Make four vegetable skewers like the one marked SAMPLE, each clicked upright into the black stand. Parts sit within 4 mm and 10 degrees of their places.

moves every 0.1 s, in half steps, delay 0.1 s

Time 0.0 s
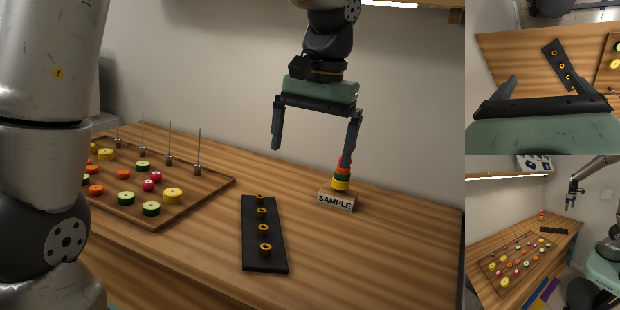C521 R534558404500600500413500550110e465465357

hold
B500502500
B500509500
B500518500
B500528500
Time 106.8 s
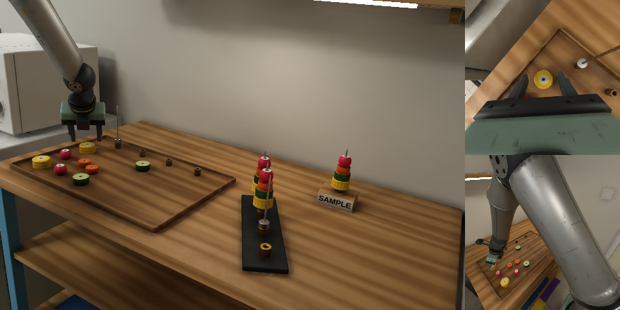C521 R400604526487587548597500525060e378482449

R500526500
R500514500500500500460
R500506500500500500460
R500504500500500500460
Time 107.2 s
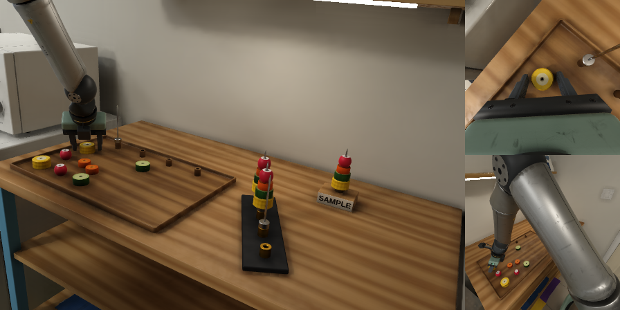C521 R400610526487587548597500525043e382485451

R500502500500500500490
R500502500500500500490
R500502500500500500490
hold
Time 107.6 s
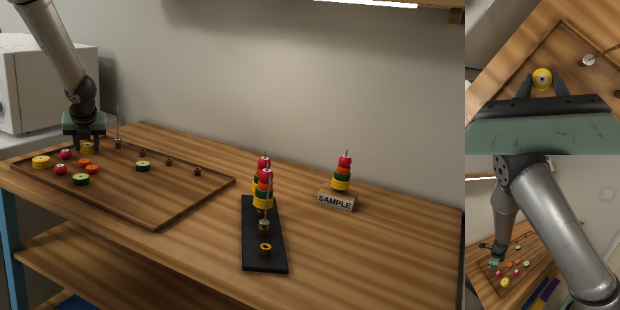C521 R400610526487586549597500525041e382485451

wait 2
R501488499
R503470497
R514450489
R528442477
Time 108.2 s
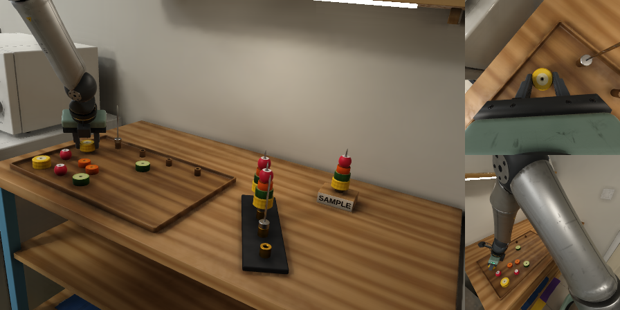C521 R400608526487587549597500525040e381484450

R550446462500506500500
R565456449500512500500
R575468442500514500500
R578478439500516500500
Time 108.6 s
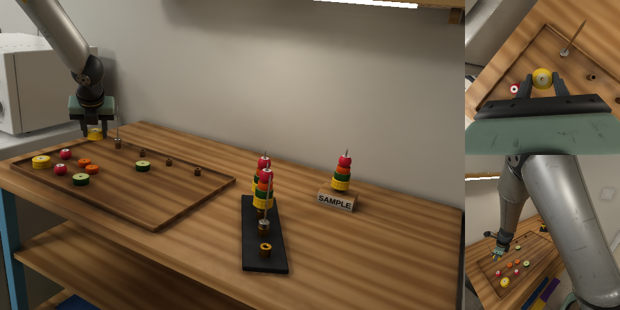C521 R410595517490586549598500520040e378477442

R578480439500520500500
R578480439500522500500
R576480438497522500500
R579482438497522500500
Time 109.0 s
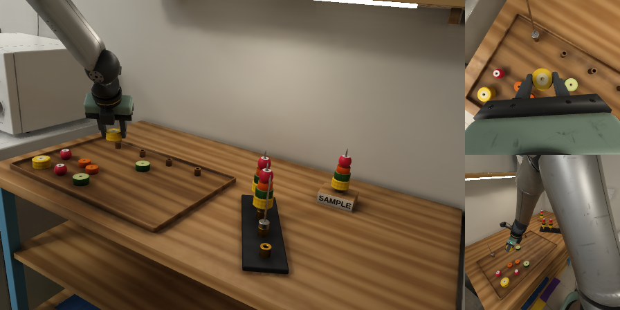C521 R427590504497586551600500506040e381475435

R578480439500524500500
R579480438501524499500
R579480438500524500500
R579482438500526500500
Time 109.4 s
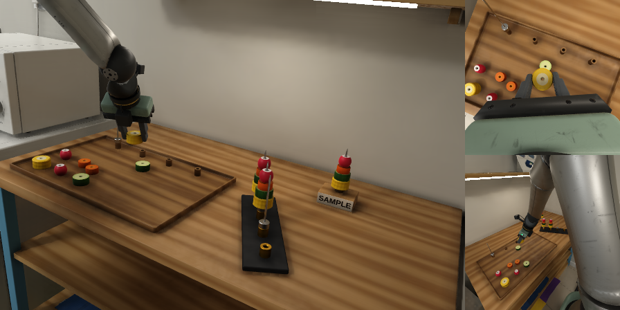C521 R445586490506586550599500488040e383474430

R578482439500526500500
R578480439499526499500
R578482439499524499500
R579480438500524500500
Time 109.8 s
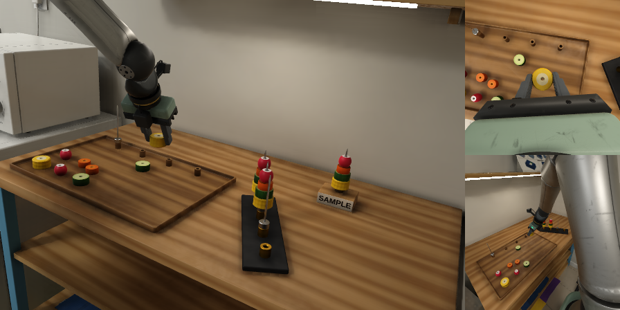C521 R462582476515587547595500469040e386474427

R578480436500524500500e521510501
R576480438500524500500e524512504
R578482439500522500500
R581482436499522499500
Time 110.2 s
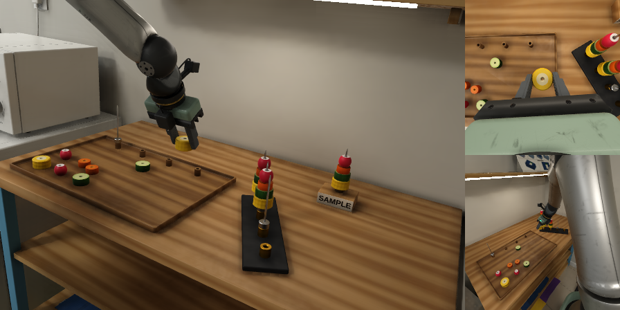C521 R477578464522587544589501454040e391476427

R578484439501522499500
R576484438501520499500
R579486435500518500500
R581490436499516499500
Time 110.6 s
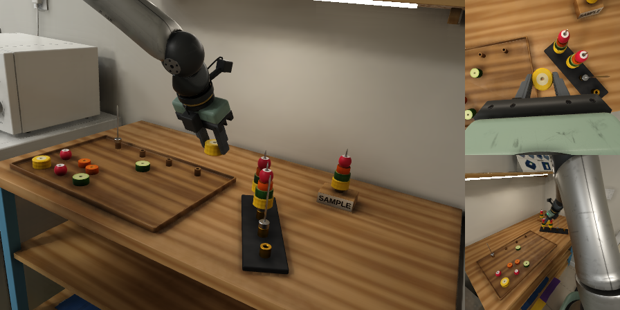C521 R497574448530587540579501439040e399480427

R579494438
R575496439
R567500448
R552502459
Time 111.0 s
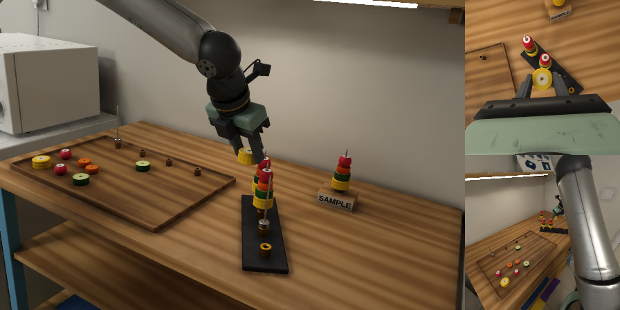C521 R512572436533587537574500433040e412488424

R534502475
R518500484
R507500493500502500500
R501500499
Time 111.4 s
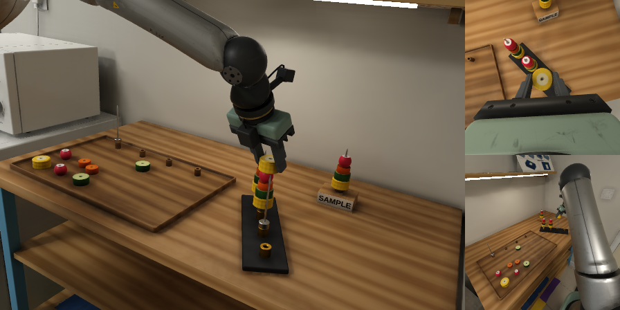C521 R523572428533587537574500433040e418493421

hold
hold
R500506500
R500512500
